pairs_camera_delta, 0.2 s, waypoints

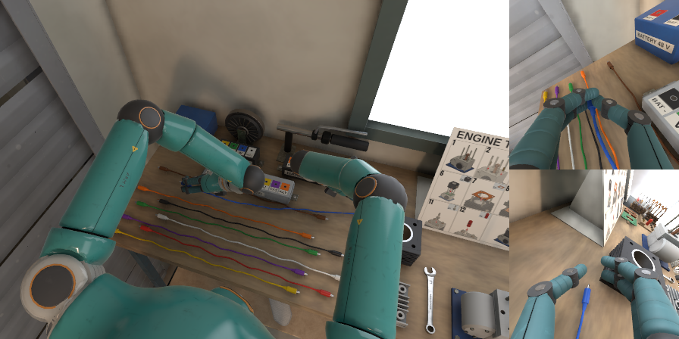R 333 81 958, 87 41 28, 8 43 -90, 20, tips 0 -19 145, 12 18 147, -12 18 147. L -193 36 989, -79 5 62, 58 -30 76, 0, tips 0 5 142, 12 -1 144, -12 -15 148. Base. Camera 1685, -2 -61 -79

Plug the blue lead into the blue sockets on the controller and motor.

R: position x=-10 y=+11 z=+7 rotation rx=+0.0 ry=-0.6 rz=-0.8 grip=-9 thumb thumb_x=+0 thumb_y=+7 thumb_z=-2 index index_x=+0 index_y=-6 index_z=-2 middle middle_x=+0 middle_y=-6 middle_z=-2 | L: position x=+0 y=+0 z=+0 thumb thumb_x=+0 thumb_y=-7 thumb_z=-3 index index_x=+0 index_y=+4 index_z=-2 middle middle_x=+0 middle_y=+15 middle_z=-6 | base forward=+0 left=+0 turn_left=+0.0
